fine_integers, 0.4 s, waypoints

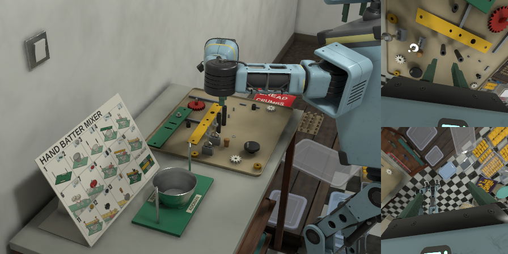R 383 -347 346, 0 0 -100, 0 -100 0, 110. L 458 304 147, 1 -1 -100, 59 -81 1, 36. Base. Camera -730 1453 1067, 65 -54 -53, -64 -77 1
38282,-34712,34555,31413,-2,20,11000,45801,30422,14691,29715,9723,20,3641,0,0,0

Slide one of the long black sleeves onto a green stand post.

38269,-34707,34597,31423,-2,41,11000,48854,26360,12009,30558,7346,-51,3641,18,-3,-3
